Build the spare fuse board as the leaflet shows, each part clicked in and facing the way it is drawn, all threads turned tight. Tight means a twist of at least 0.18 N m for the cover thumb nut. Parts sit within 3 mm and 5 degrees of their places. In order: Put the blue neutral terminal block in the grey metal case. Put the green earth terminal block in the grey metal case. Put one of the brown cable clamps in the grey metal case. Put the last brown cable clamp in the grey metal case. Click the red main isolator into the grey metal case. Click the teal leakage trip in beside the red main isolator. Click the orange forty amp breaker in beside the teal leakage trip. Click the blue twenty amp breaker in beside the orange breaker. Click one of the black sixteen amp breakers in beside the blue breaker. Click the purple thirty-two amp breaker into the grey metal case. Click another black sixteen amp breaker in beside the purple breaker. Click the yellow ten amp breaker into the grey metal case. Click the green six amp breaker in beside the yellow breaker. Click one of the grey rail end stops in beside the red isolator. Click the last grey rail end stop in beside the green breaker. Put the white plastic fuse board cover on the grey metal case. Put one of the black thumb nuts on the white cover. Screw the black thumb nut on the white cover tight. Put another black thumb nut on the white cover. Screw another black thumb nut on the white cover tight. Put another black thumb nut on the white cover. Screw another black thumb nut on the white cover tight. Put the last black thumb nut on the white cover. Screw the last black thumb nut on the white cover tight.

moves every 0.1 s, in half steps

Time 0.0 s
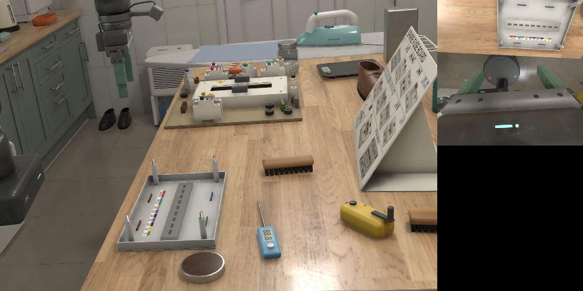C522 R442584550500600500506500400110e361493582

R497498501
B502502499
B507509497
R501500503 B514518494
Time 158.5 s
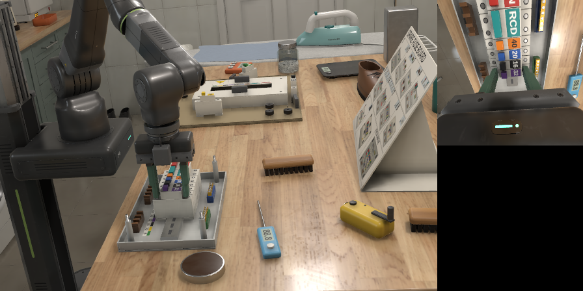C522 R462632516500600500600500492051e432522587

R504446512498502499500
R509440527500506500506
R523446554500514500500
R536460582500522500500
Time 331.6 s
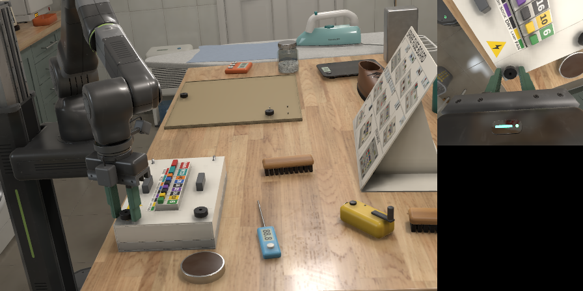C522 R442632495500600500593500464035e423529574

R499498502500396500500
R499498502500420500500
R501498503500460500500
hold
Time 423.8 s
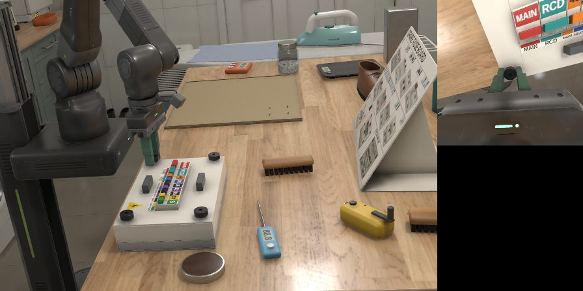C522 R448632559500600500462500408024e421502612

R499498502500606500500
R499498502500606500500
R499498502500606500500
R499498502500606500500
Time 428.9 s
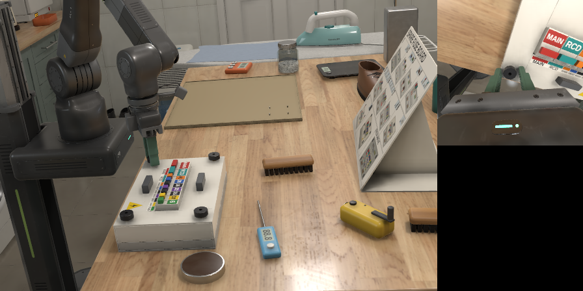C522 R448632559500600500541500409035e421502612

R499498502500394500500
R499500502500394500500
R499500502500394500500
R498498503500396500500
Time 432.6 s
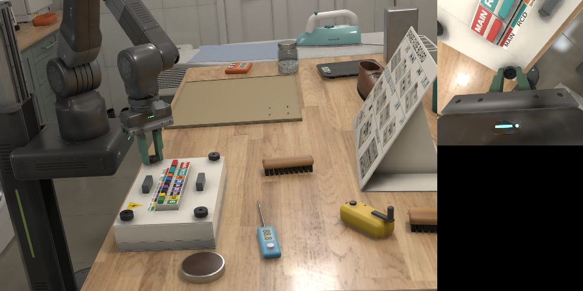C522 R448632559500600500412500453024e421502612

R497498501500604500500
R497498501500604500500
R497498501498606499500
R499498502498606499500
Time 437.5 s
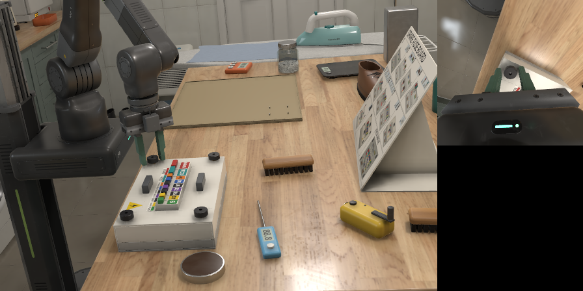C522 R448632559500600500588500547035e421502613

hold
R499498502500500500494
hold
hold
hold
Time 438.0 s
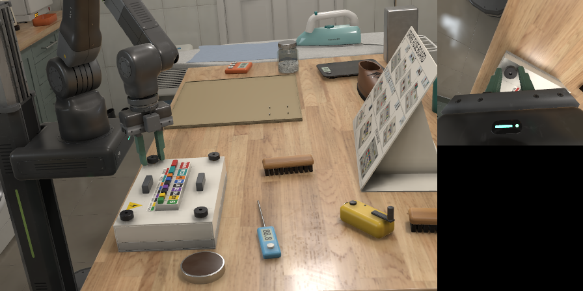C522 R448632559500600500587500549029e421502613

R499500502500500500494
hold
R499500502500500500494
hold
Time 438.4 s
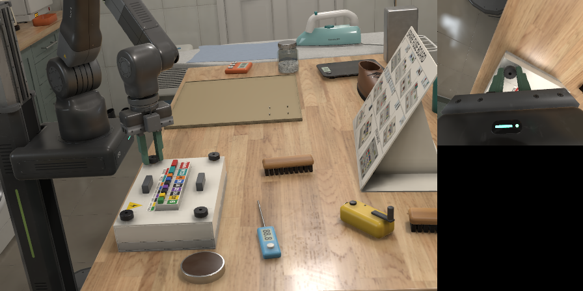C522 R448632559500600500587500549024e421502613

hold
hold
R499500502500546500500
R499500502500590500500
R499500502500608500500
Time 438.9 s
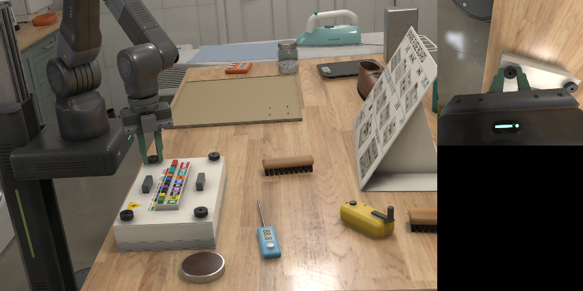C522 R448632559500600500598500518024e421502613

R499500502500608500500
R499498502500608500500
R499498502500608500500
R499498502500610500500
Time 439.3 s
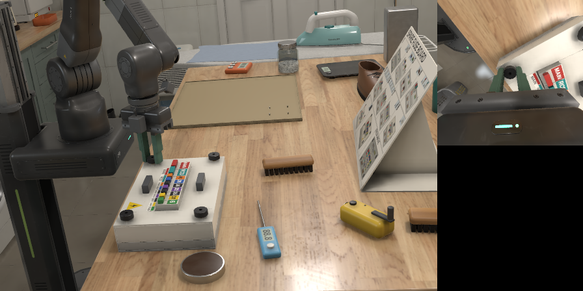C522 R448632559500600500581500442024e421502613

R499498502500610500500
R499498502500608500500
R499498502500608500500
R499498502500610500500
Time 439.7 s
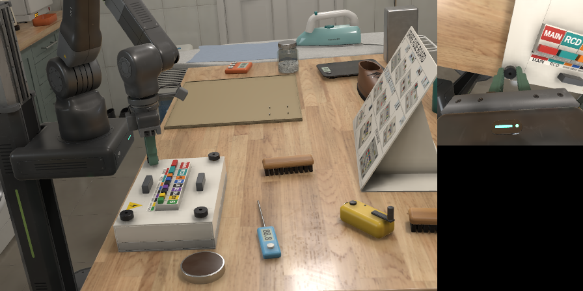C522 R448632559500600500514500401024e421502612

R499498502500610500500
R499498502500608500500
R499498502500608500500
R499498502500608500500
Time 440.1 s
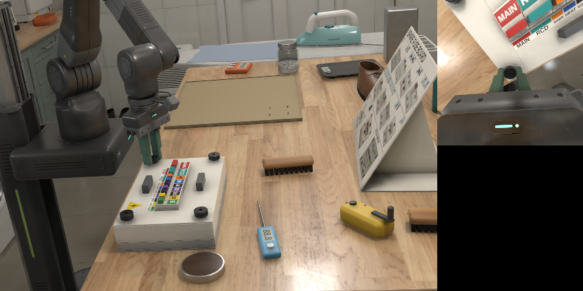C522 R448632559500600500438500422024e421502612

R499498502500610500500
R499498502500610500500
R499498502500608500500
R497498501500608500500
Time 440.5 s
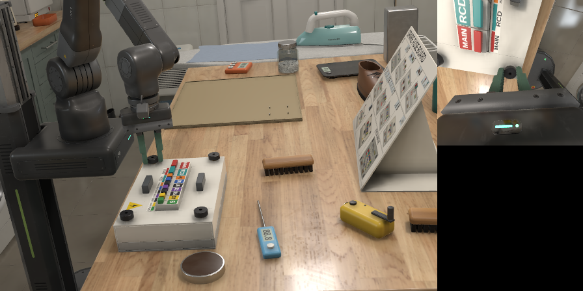C522 R448632559500600500400500490024e421502612

R497498501500604500500
R499498502498568499500
hold
R498498503500508500500
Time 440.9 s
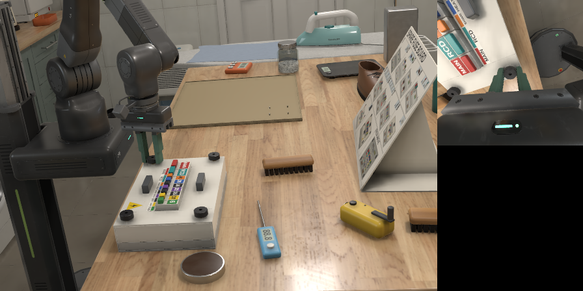C522 R448632559500600500407500537025e421502612

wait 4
R498500503
hold
hold
R498500503500502500511
hold
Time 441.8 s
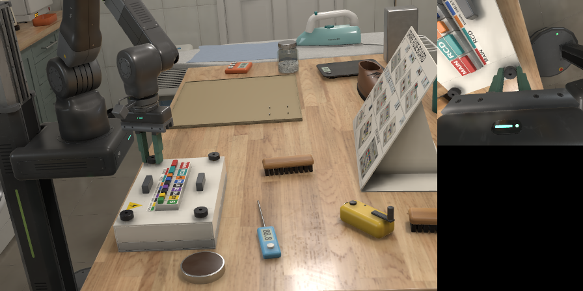C522 R448632559500600500408500538025e421502612

hold
hold
hold
hold
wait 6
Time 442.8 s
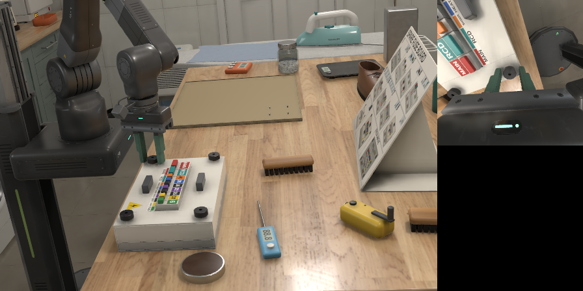C522 R448632559500600500408500539036e421502612

R499484502
R499466502
R499438502
R498418503
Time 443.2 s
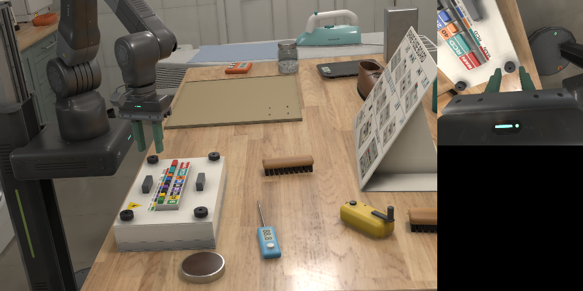C522 R448623559500600500408500539036e417499616

R490406515
R481408530
R468422551
R456440567
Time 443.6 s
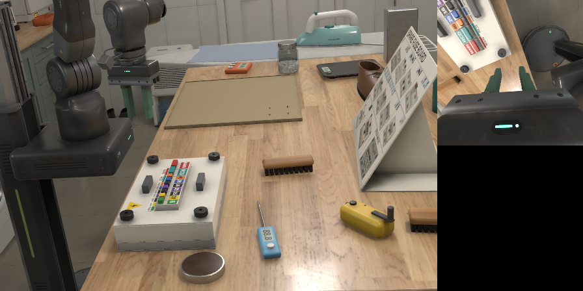C522 R443605567500600500408500539036e405493630

R450454575
R453462572
R463474555
R478484536
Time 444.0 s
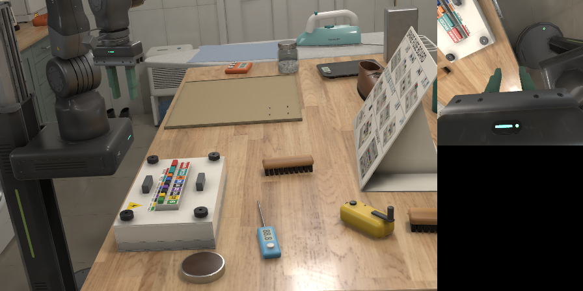C522 R434598580500600500408501539036e391490645

R490492515
hold
R500500500
hold
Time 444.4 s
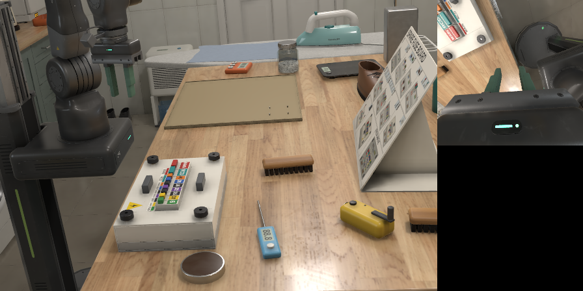C522 R433597581500600500408500539036e389490647

hold
hold
R502500501
hold
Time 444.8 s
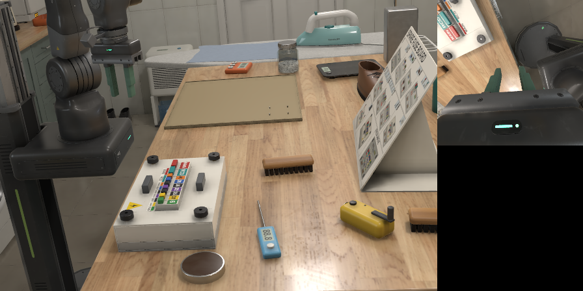C522 R433597581500600500408500539036e389490647

hold
hold
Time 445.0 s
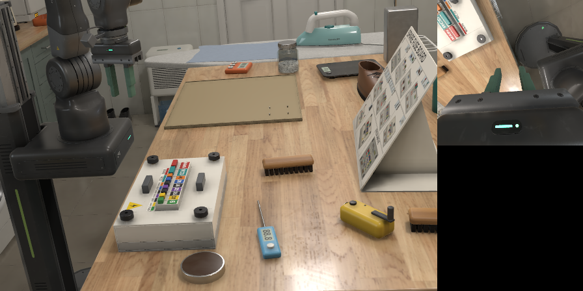C522 R433597581500600500408500539036e389490647

hold
hold
hold
R500500500
done
